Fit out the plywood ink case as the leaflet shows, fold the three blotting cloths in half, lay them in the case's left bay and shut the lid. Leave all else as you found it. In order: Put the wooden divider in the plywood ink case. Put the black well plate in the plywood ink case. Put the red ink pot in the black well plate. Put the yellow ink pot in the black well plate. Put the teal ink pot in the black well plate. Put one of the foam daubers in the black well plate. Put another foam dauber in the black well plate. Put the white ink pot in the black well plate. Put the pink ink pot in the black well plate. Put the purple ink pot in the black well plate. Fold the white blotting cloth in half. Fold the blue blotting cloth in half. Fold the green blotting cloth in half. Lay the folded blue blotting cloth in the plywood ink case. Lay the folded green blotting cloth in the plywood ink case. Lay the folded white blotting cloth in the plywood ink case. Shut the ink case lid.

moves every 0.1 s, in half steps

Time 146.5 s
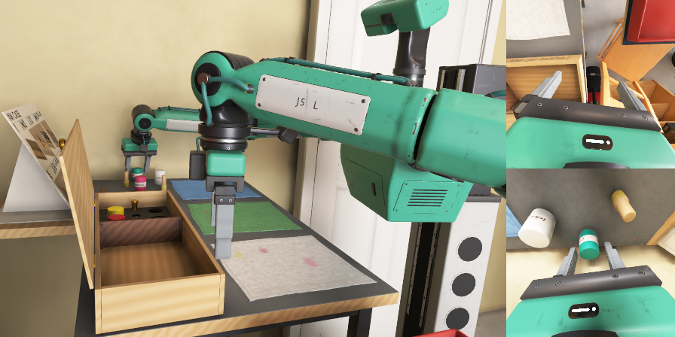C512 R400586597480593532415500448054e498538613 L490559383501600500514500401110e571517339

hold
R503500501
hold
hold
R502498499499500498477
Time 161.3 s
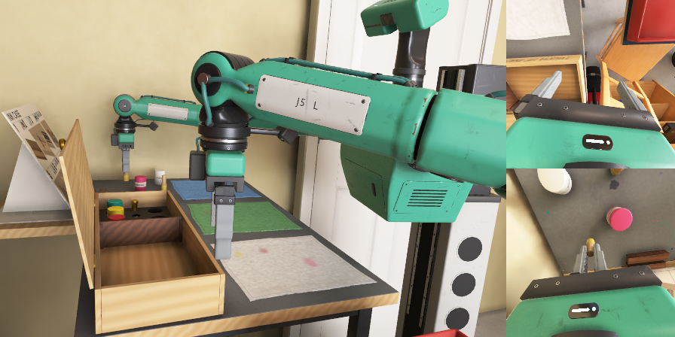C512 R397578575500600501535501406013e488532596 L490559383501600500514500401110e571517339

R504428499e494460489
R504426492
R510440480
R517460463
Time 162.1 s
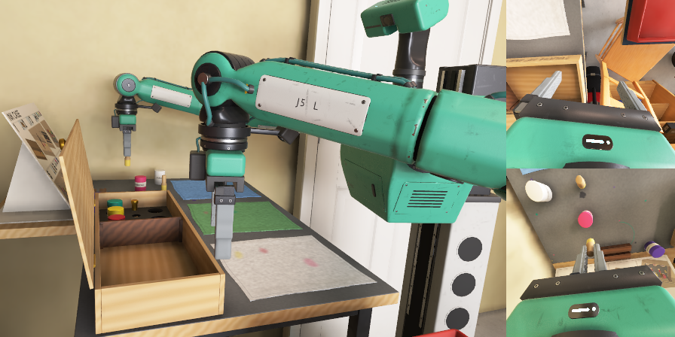C512 R404563557500600501535501406013e488526595 L490559383501600500514500401110e571517339

R530498425e495502485
R530498425
R531496427
R531498427
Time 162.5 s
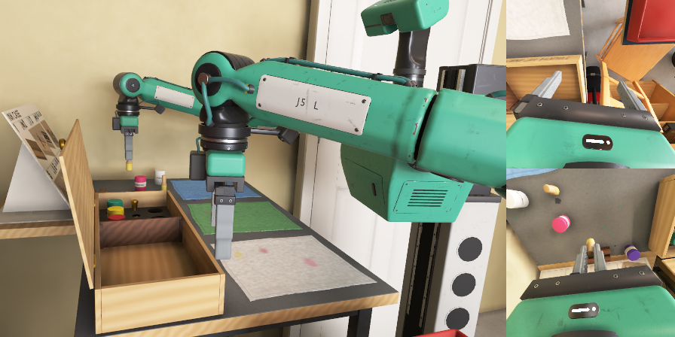C512 R410563542500600501535501406013e487527593 L490559383501600500514500401110e571517339

R530498425
R530498425
R531496427498498501500
R532496429e489502466
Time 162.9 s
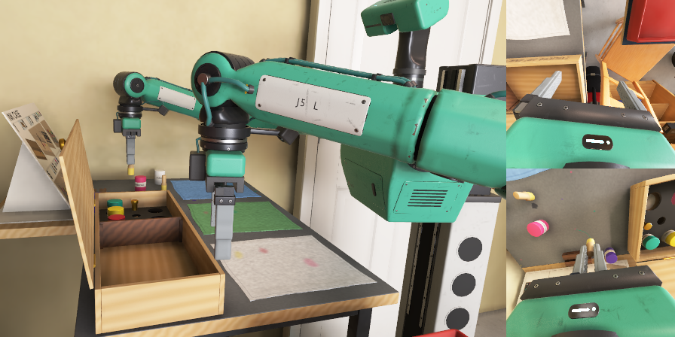C512 R416563526500600500536500407013e485528587 L490559383501600500514500401110e571517339

R531498427e490498463
R529498428
R530496425
R531498427
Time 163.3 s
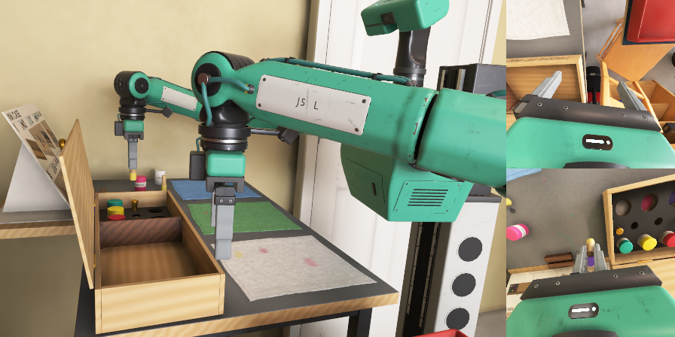C512 R422562510500600500536500407013e483528579 L490559383501600500514500401110e571517339

R529496428
R529498428
R531498427
R531498427e493492446
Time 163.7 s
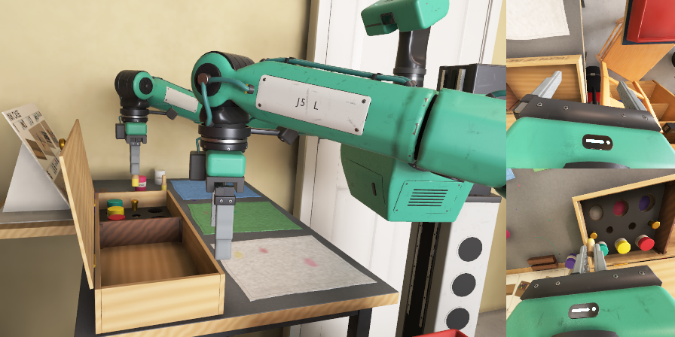C512 R428562494500600500536500407013e482529570 L490559383501600500514500401110e571517339

R529496428
R529496428
R531502427
R529508428
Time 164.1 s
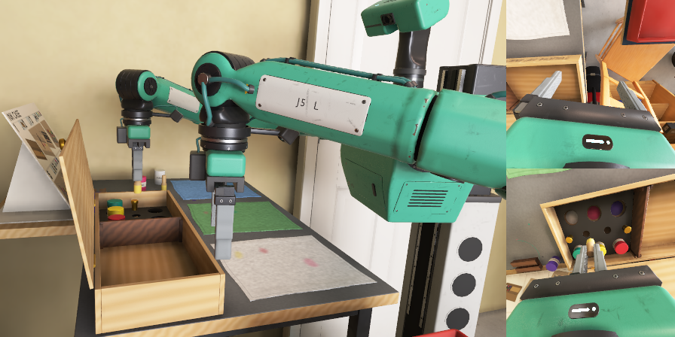C512 R434563478500600500536500407013e481528558 L490559383501600500514500401110e571517339

R526520437
R521532449
R514542470
R506544487
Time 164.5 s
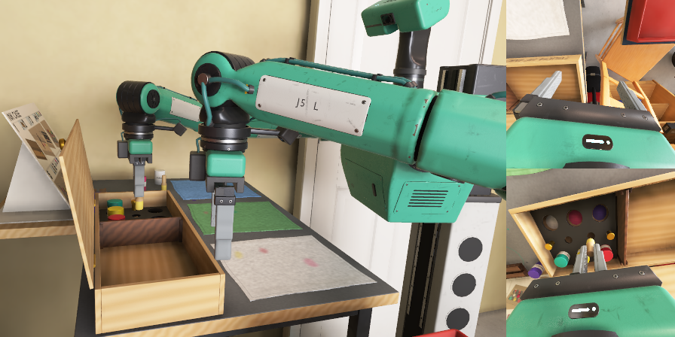C512 R438570469500600500536500407013e481531550 L490559382501600500514500401110e570517339

R504538499
R503524501
R501512502
hold
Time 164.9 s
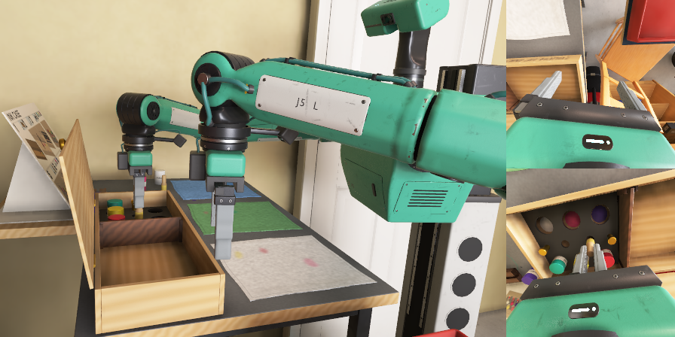C512 R438575468500600500536500407013e482535550 L490559383501600500514500401110e570517339

R503498503
hold
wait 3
R501498502
hold
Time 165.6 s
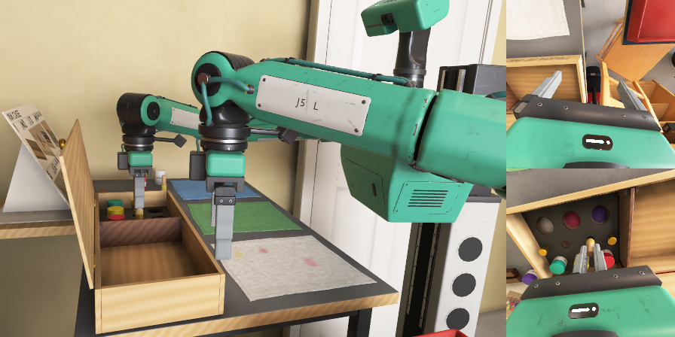C512 R438575468500600500536500407013e482535550 L490559383501600500514500401110e571517339

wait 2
R501500504
R502504506
R502508506e499500498
R501510504e499496498
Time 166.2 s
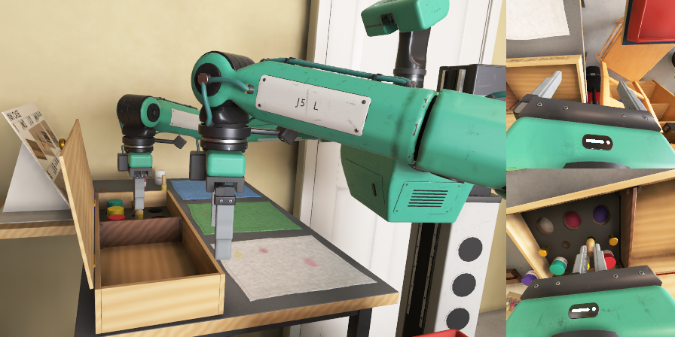C512 R438576469500600500536500407013e482535551 L490559383501600500514500401110e570517339

R503510501e500504494
R503510501e500506494
R503510503e500508494
R501508504
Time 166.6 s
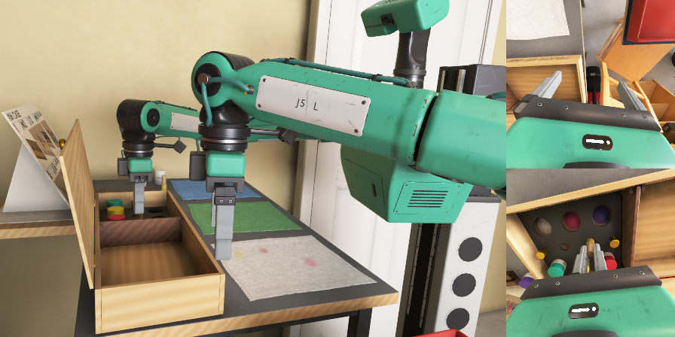C512 R438579469500600500536500407013e482536551 L490559382501600500514500401110e570517339

R503510503
R503510501
R503510501
R501510502
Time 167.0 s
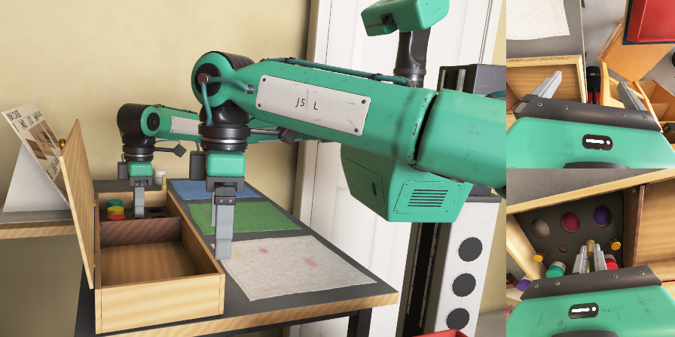C512 R438581469500600500536500407013e482537551 L490559383501600500514500401110e571517339

R501510504
R503506503
R503498501
hold
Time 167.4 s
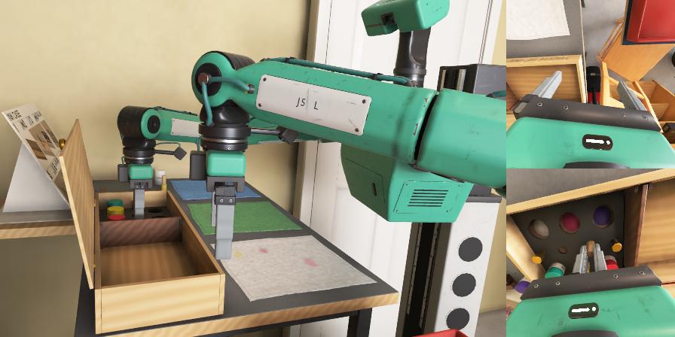C512 R438582469500600500536500407013e482538551 L490559383501600500514500401110e571517339

hold
hold
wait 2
R501498504500500500512
hold
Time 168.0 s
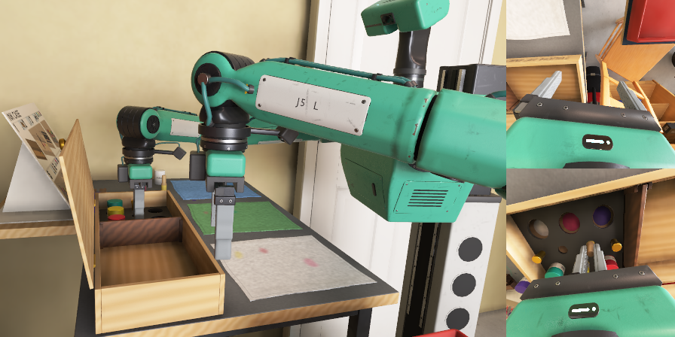C512 R438582469500600500536500407023e482538551 L490559383501600500514500401110e571517339

hold
R503498501
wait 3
R503484503
R503468503
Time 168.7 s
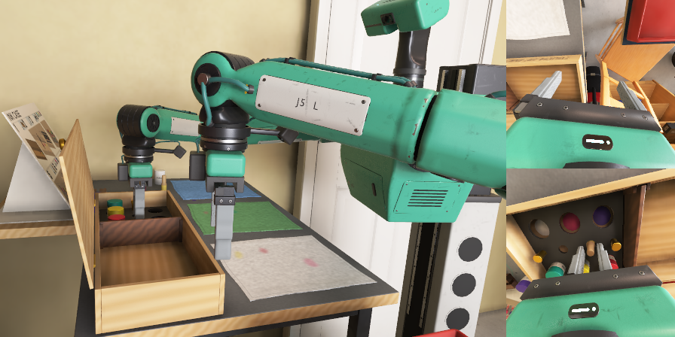C512 R438581469500600500536500407025e482538551 L490559383501600500514500401110e571517339

R501450502
R501442504
R501442515
R502450531
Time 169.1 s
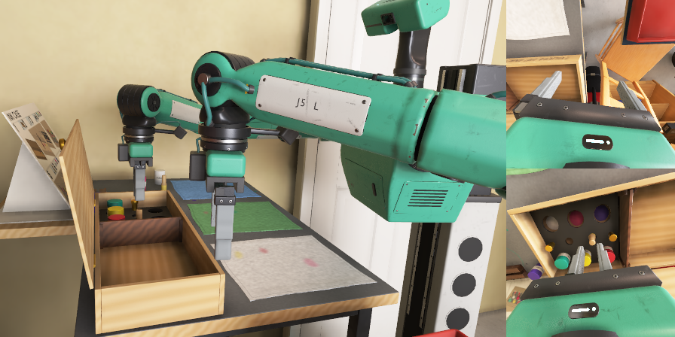C512 R438570470500600500536500407025e481532551 L490559382501600500514500401110e571517339

R499468555
R497486575500500500503
R497496581e501502567
R497498583e503500568
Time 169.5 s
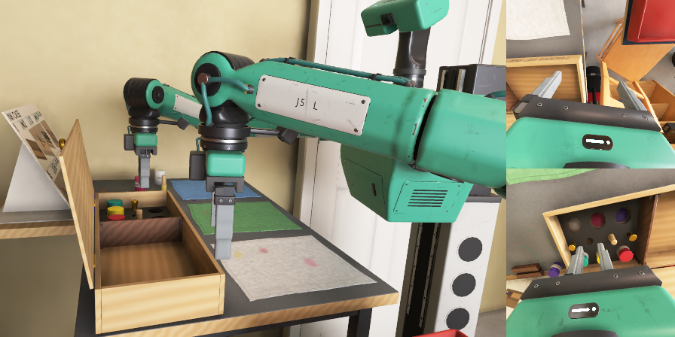C512 R436567485500600500536500407028e481532563 L490559383501600500514500401110e570517339

R497498583
R497498583
R497498583
R497498583
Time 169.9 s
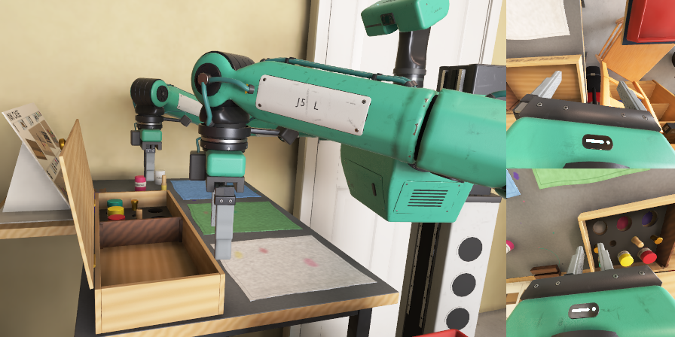C512 R435567502500600500536500407028e483533578 L490559383501600500514500401110e571517339

R497500583
R497498583500500500503e515488560
R497498583e518482562
R495496583
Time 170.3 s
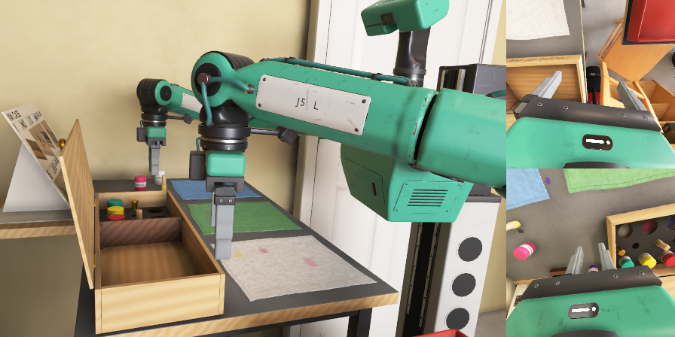C512 R434567519500600500536500407031e487531593 L490559383501600500514500401110e571517339

R497498583
R497498581
R497498581
R495498583500500500503
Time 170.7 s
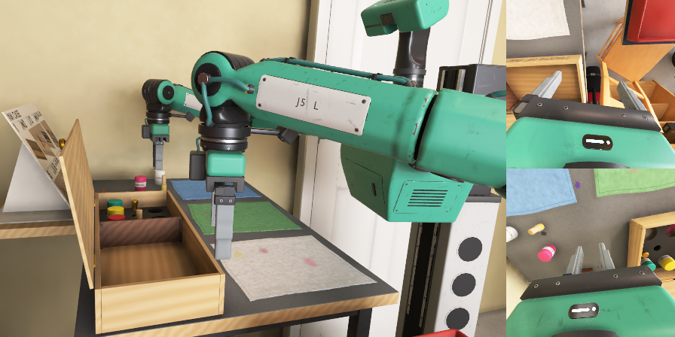C512 R433566536500600500536500407032e492532604 L490559383501600500514500401110e571517339

R497498583
R497500583
R497498583e526494542
R497498581e525494538
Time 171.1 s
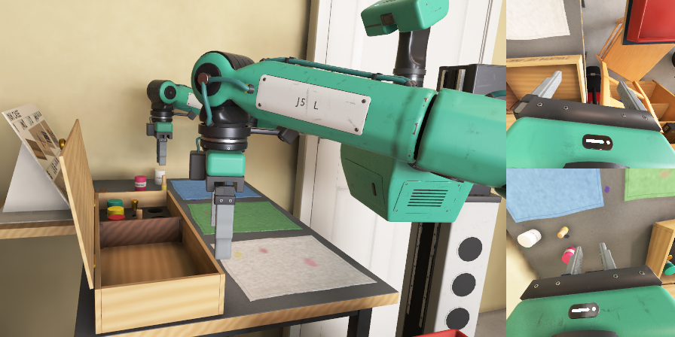C512 R432566554500600500536500407034e498532615 L490559383501600500514500401110e571517339

R496502579e524496534
R497510575
R498520559
R499528542
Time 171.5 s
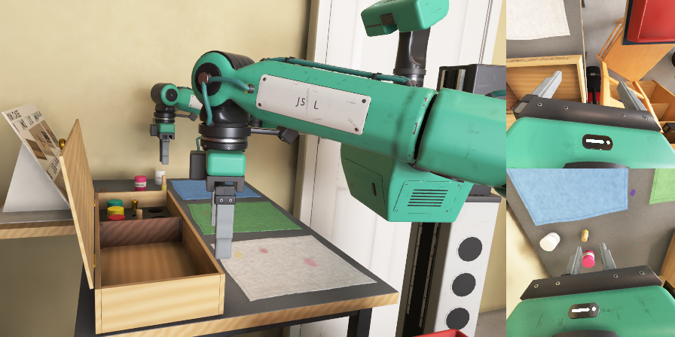C512 R431570567500600500536500407034e504532622 L490559383501600500514500401110e571517339

R498526528
R499520517
R501510508
hold
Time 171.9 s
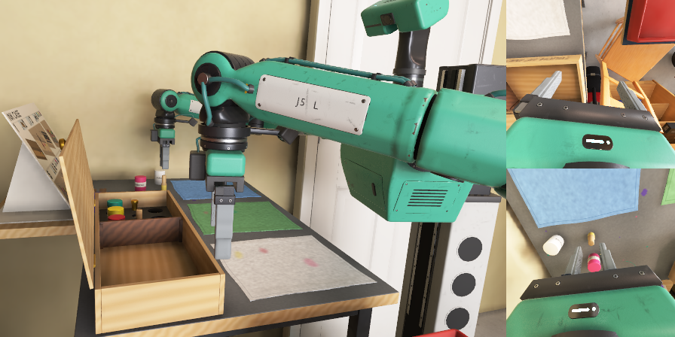C512 R430574570500600500536500407034e506534624 L490559383501600500514500401110e571517339

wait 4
R502498499
hold
hold
hold
R502504499
R502510499
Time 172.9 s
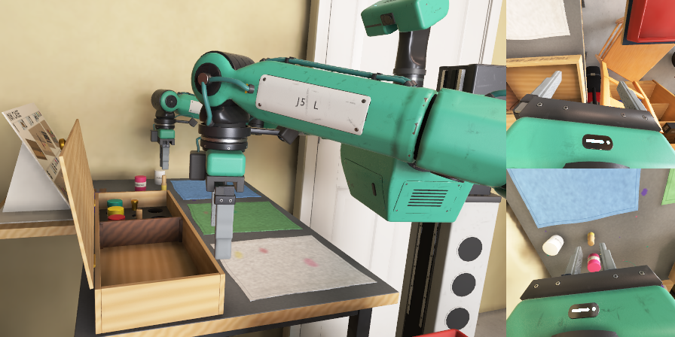C512 R430574570500600500536500407034e506534624 L490559383501600500514500401110e571517339

R502518499
R502524499
R502528499499502498500
R502530499
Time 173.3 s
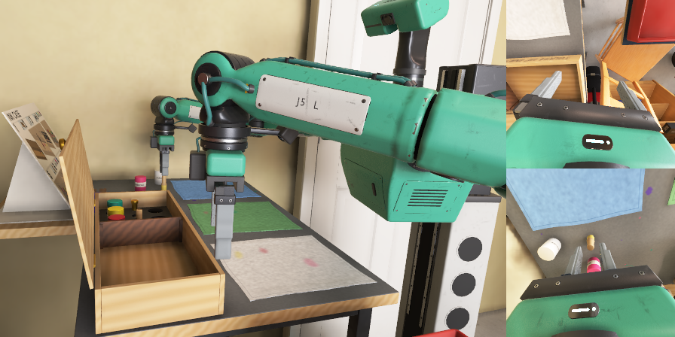C512 R430580570501600500535500406034e506536624 L490559383501600500514500401110e571517339

R502528499
R502522499
R500514500
R500510500
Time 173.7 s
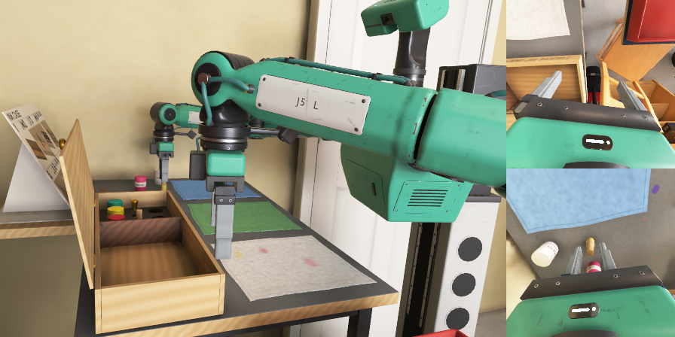C512 R430584570501600500535500406034e506538624 L490559383501600500514500401110e571517339

hold
hold
hold
R503498501500500500475
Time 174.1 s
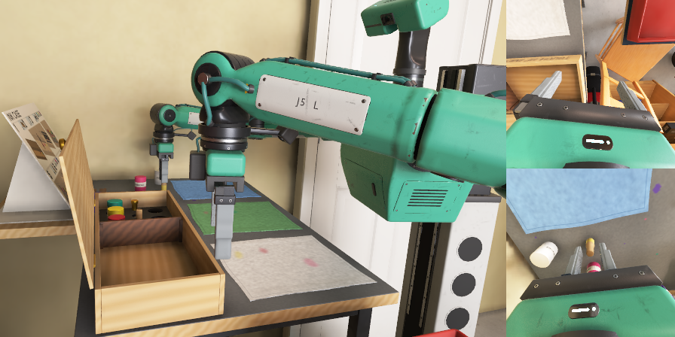C512 R430585570501600500535500406032e506539624 L490559383501600500514500401110e571517339

hold
hold
hold
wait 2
R502486499
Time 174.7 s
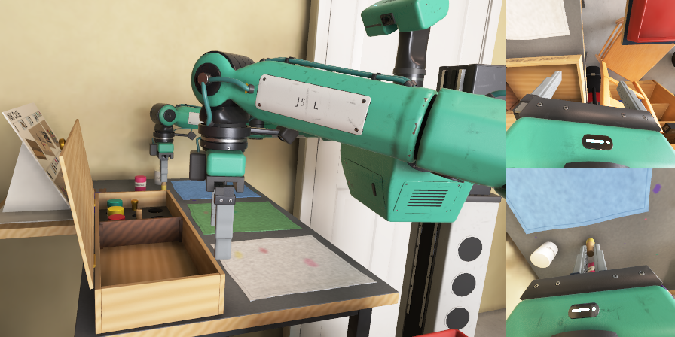C512 R430585570501600500535500406013e506539624 L490559383501600500514500401110e571517339

R502470499
R502452499e495476497
R503440501
R502430499
